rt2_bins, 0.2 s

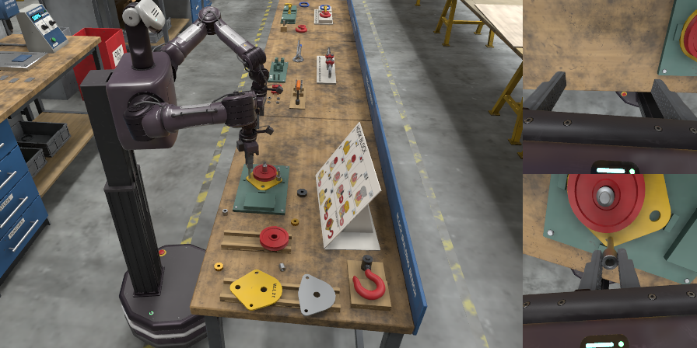R 403 5 950, 0 1 -100, 28 -96 -1, 19. L 459 230 1027, -1 0 -100, -23 -97 0, 110. Base. Camera 371 -1364 1920, 5 80 -60, 100 -7 -1

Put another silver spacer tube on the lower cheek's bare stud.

0 128 128 115 128 128 128 235 128 128 128 128 128 128 0 128 128 128
